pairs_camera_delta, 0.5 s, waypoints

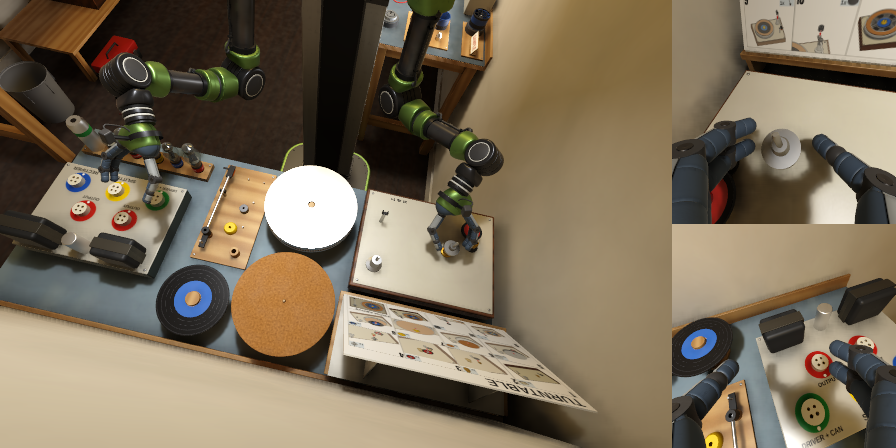R -475 -86 720, -42 86 29, -87 -47 13, 90, tips 0 -54 145, 12 53 146, -12 53 146. L 315 55 845, 10 95 31, -99 8 6, 56, tips 0 37 145, 12 -35 146, -12 -36 146. Base. Camera 889, 9 -40 -91

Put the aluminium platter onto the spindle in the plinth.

R: position x=+118 y=-14 z=+34 rotation rx=+1.6 ry=+0.4 rz=-12.8 grip=+1 thumb thumb_x=+0 thumb_y=+0 thumb_z=+0 index index_x=+0 index_y=+0 index_z=+0 middle middle_x=+0 middle_y=+0 middle_z=+0 | L: position x=-71 y=-55 z=-47 rotation rx=+2.0 ry=-3.1 rz=+10.1 grip=+34 thumb thumb_x=+0 thumb_y=+17 thumb_z=+0 index index_x=+0 index_y=-18 index_z=+0 middle middle_x=+0 middle_y=-16 middle_z=+0 | base forward=+0 left=+0 turn_left=+0.0
